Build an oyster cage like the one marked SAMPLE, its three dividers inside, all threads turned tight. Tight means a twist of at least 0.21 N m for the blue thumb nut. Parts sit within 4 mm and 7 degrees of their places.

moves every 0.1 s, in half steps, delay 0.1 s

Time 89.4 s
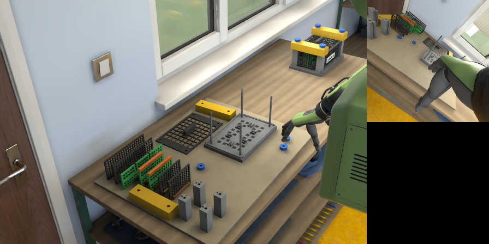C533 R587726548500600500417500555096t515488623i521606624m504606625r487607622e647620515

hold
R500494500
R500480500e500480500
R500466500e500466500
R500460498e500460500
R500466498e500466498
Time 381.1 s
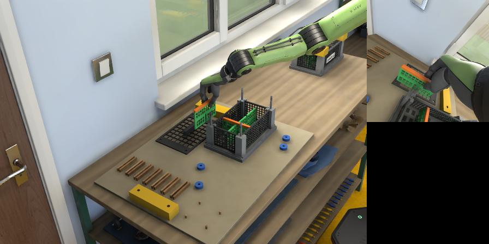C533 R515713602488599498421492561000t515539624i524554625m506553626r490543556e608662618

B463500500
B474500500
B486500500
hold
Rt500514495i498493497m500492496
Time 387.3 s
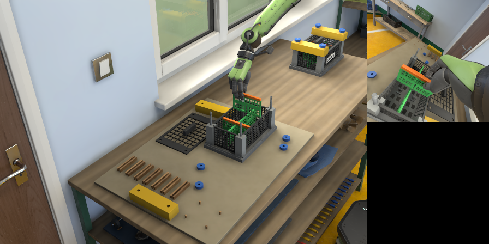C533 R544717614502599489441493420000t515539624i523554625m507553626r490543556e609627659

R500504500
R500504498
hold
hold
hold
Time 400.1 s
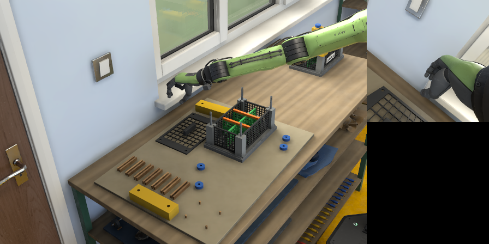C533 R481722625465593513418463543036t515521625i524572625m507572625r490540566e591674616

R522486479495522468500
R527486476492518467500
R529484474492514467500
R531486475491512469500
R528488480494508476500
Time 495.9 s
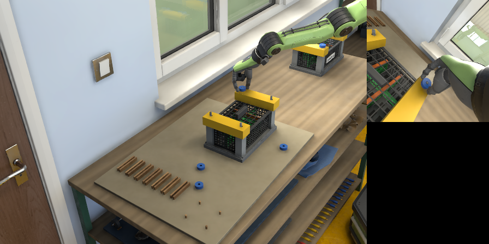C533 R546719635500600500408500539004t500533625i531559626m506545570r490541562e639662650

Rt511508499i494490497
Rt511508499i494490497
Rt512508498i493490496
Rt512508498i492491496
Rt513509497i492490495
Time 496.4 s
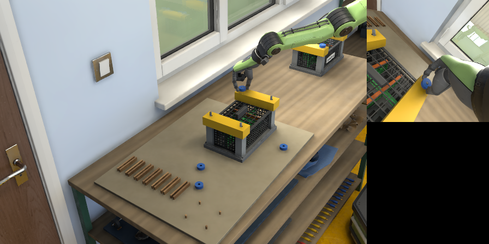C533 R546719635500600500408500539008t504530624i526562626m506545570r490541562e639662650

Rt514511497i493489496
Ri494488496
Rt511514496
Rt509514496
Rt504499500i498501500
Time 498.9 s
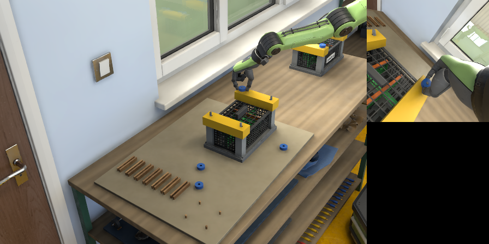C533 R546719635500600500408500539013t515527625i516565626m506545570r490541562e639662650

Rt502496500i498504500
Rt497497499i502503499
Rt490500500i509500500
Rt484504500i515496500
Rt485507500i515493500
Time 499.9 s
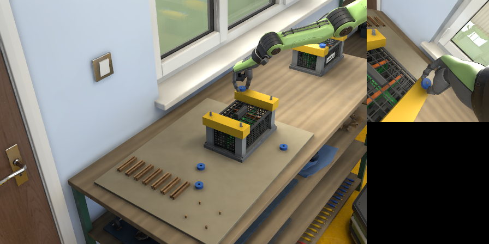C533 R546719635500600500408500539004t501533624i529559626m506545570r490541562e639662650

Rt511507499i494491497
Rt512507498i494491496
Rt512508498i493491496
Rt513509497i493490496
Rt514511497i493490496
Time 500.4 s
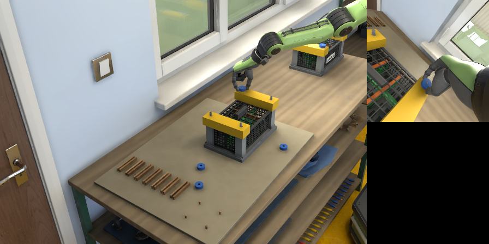C533 R546719635500600500408500539010t506529624i523563626m506545570r490541562e639662650

Rt513512497i494489496
Rt512513496
hold
Rt506498500i498502500
Rt505495500i498505500
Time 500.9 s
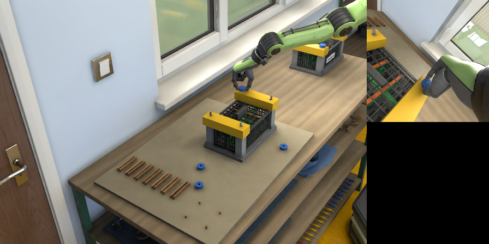C533 R546719635500600500408500539013t514527624i516565626m506545570r490541562e639662650

Rt502496500
Rt493498500i505502500
Rt486503500i513498500
Rt483507500i516494500
Rt489508500i511492500
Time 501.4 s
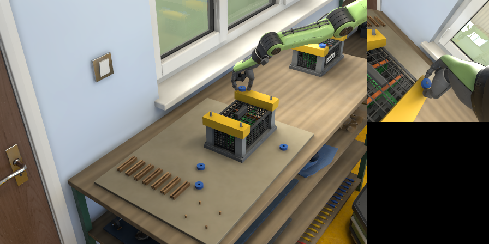C533 R546719635500600500408500539015t503526625i528566626m506545570r490541562e639662650

Rt498509500i502491499
Rt506512499i495488497
Rt510513498i493487496
Rt511508499i494491497
Rt511507499i494491497
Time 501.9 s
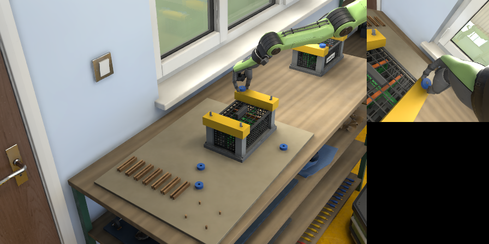C533 R546719635500600500408500539003t501534624i529559625m506545570r490541562e639662650

Rt511507499i493491497
Rt512507498i493491496
Rt513508498i493491496
Rt514510497i493491496
Rt514511497i494490496
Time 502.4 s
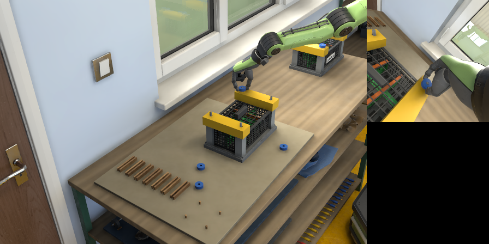C533 R546719635500600500408500539009t505529624i522562626m506545570r490541562e639662650

Rt514512497i495489497
hold
Rt511498500i496502500
Rt511495500i497505499
Ri498505499
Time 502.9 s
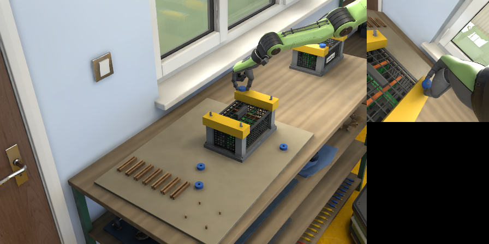C533 R546719635500600500408500539016t514525624i515567626m506545570r490541562e639662650

Rt498498500i503502500
Rt488501500i510499500
Rt483505500i515495500
Rt485508500i514492500
Rt494509500i506492500
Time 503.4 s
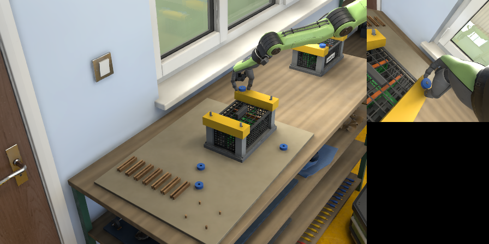C533 R546719635500600500408500539013t500527624i530565626m506545570r490541562e639662650

Rt504511499i498489498
Rt510513499i493487497
Rt512508500i493489497
Ri493490497
Rt511508499
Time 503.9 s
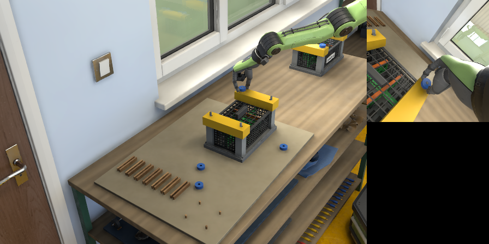C533 R546719635500600500408500539005t501532625i529560626m506545570r490541562e639662650

Rt512508498i493490496
Rt513509497i492490495
Rt514510497i492490495
Rt514510497i493490496
Rt514511497i494489496
Rt514512497
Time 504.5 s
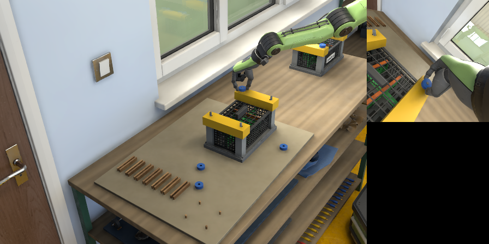C533 R546719635500600500408500539010t506529624i520563626m506545570r490541562e639662650

Rt511499500i496501500
Rt511497500i498504500
Rt509496500i498505500
Rt501498500i501503500
Rt491499500i507500500
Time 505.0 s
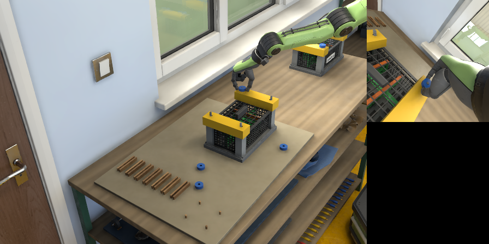C533 R546719635500600500408500539018t517524624i515569626m506545570r490541562e639662650

Rt485503500i514496500
Rt484507500i515493500
Rt490509500i509492499
Rt499510500i500491499
Rt507512499i494488497
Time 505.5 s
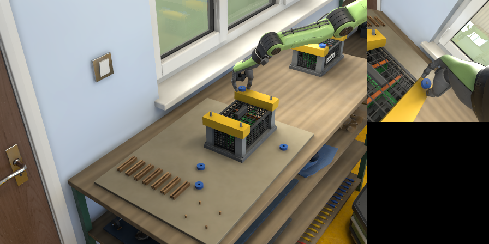C533 R546719636500600500408500539008t499530624i532561626m506545570r490541562e639662650

Rt510512499i493487497
Rt511508500i494490497
Rt512508499
Rt512508498i493491496
Rt513508498i492490496
Rt514509497i492490495
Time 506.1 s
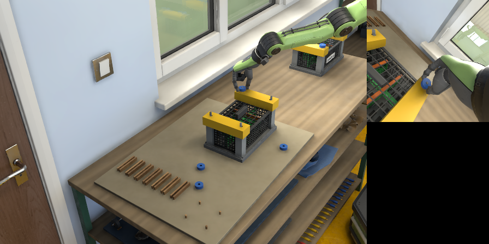C533 R546719635500600500408500539007t503531624i527561626m506545570r490541562e639662650

Rt514510497i493490496
Rt514511497i494489496
Rt513512497i495489496
Rt513513497
Rt510498500i497502500
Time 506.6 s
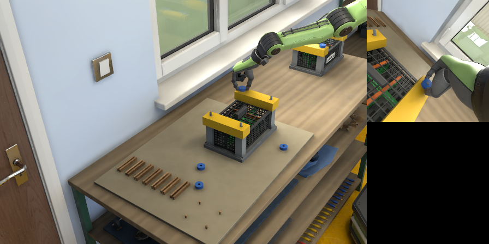C533 R546719635500600500408500539011t507528624i517564626m506545570r490541562e639662650

Rt510495500i497505500
Rt507496500i498505500
Rt496498500i504502500
Rt487502500i512498500
Rt484506500i516494500
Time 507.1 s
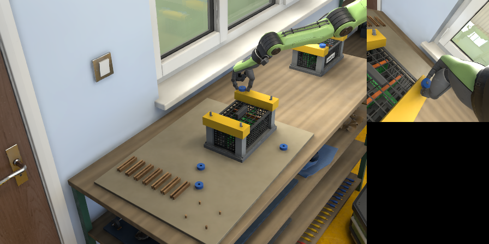C533 R546719636500600500408500539019t513523624i518569626m506545570r490541562e639662650

Rt487509500i512492500
Rt496509500i504491499
Rt505511500i496489498
Rt510513499i493487497
Rt511508500i493490497
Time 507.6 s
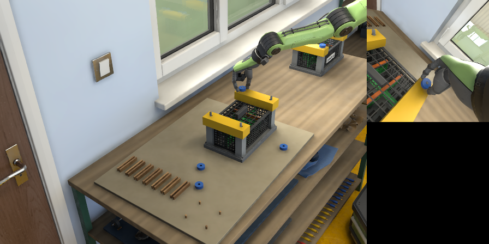C533 R546719636500600500408500539004t500533624i530559626m506545570r490541562e639662650

Rt512508499
Ri493491496
Rt513508498
Rt514509498i492490496
Rt516509497i493490496
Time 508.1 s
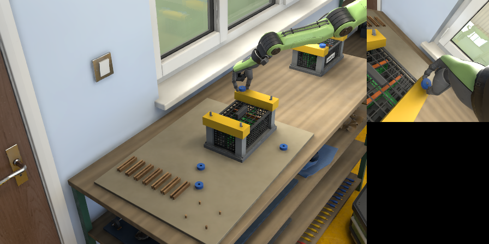C533 R546719636500600500408500539007t502531624i525562626m506545570r490541562e639662650

Ri493489496
Rt514512497i495489496
hold
Rt510499500i496502500
Rt510496500i497504500
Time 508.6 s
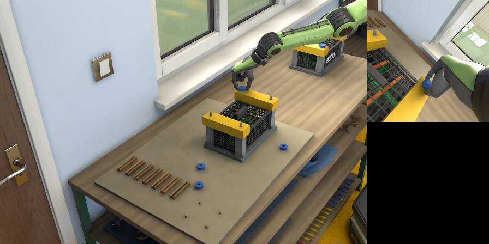C533 R546719635500600500408500539013t509527624i516565626m506545570r490541562e639662650

Rt508495500i498505500
Rt500497500i502502500
Rt490500500i509500500
Rt484505500i515496500
Rt485508500i515493500
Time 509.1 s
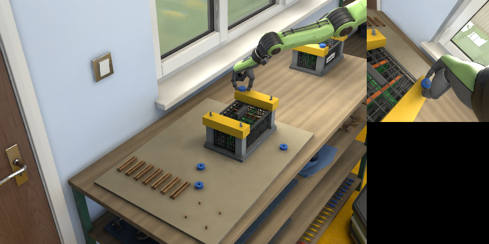C533 R546719636500600500408500539017t507524624i524568626m506545570r490541562e639662650

Rt492509500i507492499
Rt502511500i499490498
Rt508513499i493487497
Rt510512498i493487496
Rt511508499i494490497
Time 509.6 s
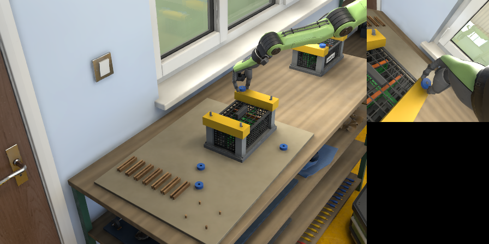C533 R546719635500600500408500539003t500534624i530559626m506545570r490541562e639662650

Rt512507499i494491496
Rt513507499i493491496
Rt514508498i492491496
Rt515509497i492490496
Rt514511497i492490496
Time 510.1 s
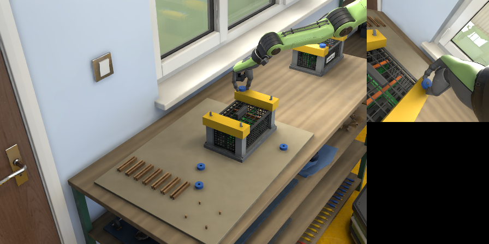C533 R546719635500600500408500539009t505529624i523562626m506545570r490541562e639662650

Rt514511497i494489496
Rt513512497
Rt513513497
Rt509498500i497503500
Rt509495500i497506500
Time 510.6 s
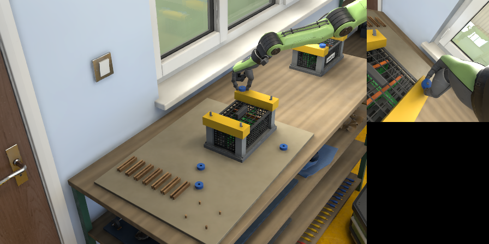C533 R546719635500600500408500539013t510526624i517565626m506545570r490541562e639662650

Rt505496500i498505500
Rt495499500i506501500
Rt487503500i513497500
Rt484507500i516493500
Rt489508500i511492500
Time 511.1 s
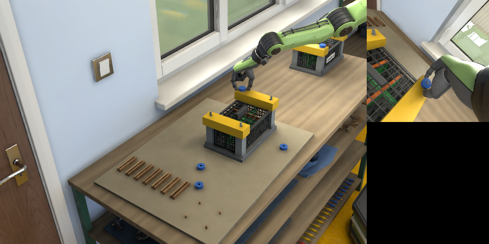C533 R546719636500600500408500539015t504526624i528566626m506545570r490541562e639662650

Rt498509500i502491499
Rt506512499i495489497
Rt509513498i492487496
Rt511508499i494490497
Ri494491497
Rt512507499i494491496
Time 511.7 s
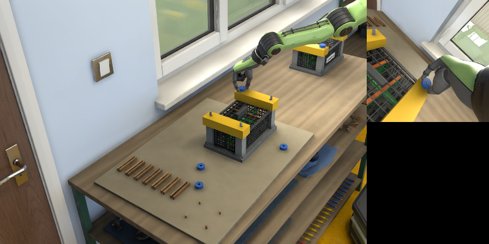C533 R546719635500600500408500539004t501533624i530559626m506545570r490541562e639662650

Rt512508499i493491496
Rt513509498i493491496
Rt513510497i493491496
Rt513510497i494490496
Rt512511497i494490496
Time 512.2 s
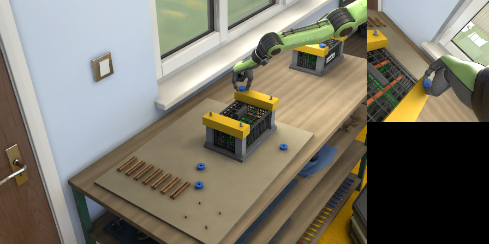C533 R546719635500600500408500539009t506529624i523563626m506545570r490541562e639662650

Rt511512497
Rt505499500i498502500
Rt504496500i500505500
Rt503495500i500505500
Rt498498500i504502500
